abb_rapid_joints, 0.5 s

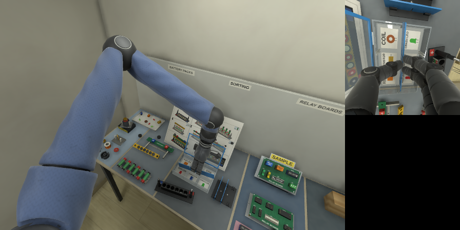R joints 123 44 92 115 59 18 4, 80 -817 66, -2 15 -99, -26 95 15, 0, tips 0 -10 175, 15 9 177, -15 9 177. Torso joints 660. Base. Camera -146 -382 845, 53 -54 -65, -71 -70 1
MoveAbsJ [122.8,44.2,92.3,115.3,58.8,18.4,3.6], vmax, fine, tool0;
g_MoveTo 0.0;
Set_thumb [0.0,-9.6,175.0];
Set_index [15.2,8.8,176.8];
Set_middle [-15.2,9.2,177.1];
Set_torso [659.9];
Set_base [0.0,0.0,0.0];

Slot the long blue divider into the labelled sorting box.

MoveAbsJ [121.0,45.0,95.8,114.9,56.4,16.5,4.1], vmax, fine, tool0;
Set_thumb [0.0,6.0,167.3];
Set_index [15.2,-3.1,171.7];
Set_middle [-15.2,-3.4,171.9];
